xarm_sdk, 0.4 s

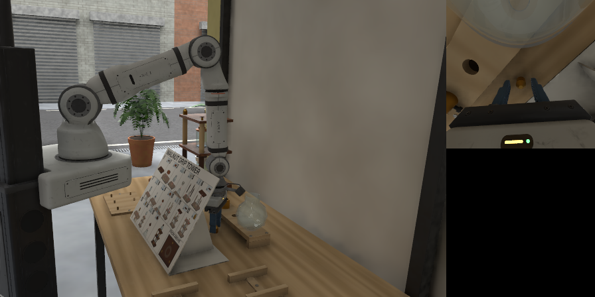R 382 -274 742, 0 0 -100, -94 -33 0, 44. Base. Camera -578 -984 1293, 79 57 -22, 59 -81 3
arm.set_servo_cartesian([381.5, -273.9, 741.9, 179.9, 0.1, -70.5])
arm.set_gripper_position(341)
base.move(0.0, 0.0, 0.0)

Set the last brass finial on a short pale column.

arm.set_servo_cartesian([381.1, -273.8, 736.1, 180.0, 0.0, -70.5])
arm.set_gripper_position(93)
base.move(0.3, 0.0, 0.0)
